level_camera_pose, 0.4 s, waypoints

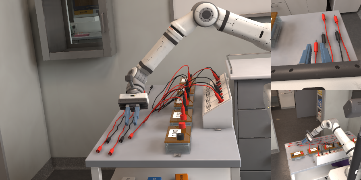R -56 462 1341, -15 57 -81, -98 0 18, 22. Camera 516, -2 25 97, 100 9 0
R486615585485557419402500518022

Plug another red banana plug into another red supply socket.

R486623581481558421403500524022
